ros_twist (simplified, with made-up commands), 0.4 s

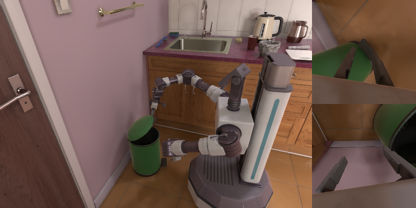R 631 -326 402, 25 2 -97, -12 99 -1, 104. L 448 -143 112, 49 -35 -80, -46 68 -58, 44. Camera 215 979 1340, 24 -82 -52, -97 -25 -5

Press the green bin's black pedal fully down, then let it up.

right_twist: {linear: {x: 0.000, y: 0.000, z: 0.000}, angular: {x: 0.00, y: 0.00, z: 0.00}}
right_gripper: {position: 0.104}
left_twist: {linear: {x: -0.015, y: -0.003, z: 0.012}, angular: {x: 0.00, y: 0.00, z: 0.00}}
left_gripper: {position: 0.098}
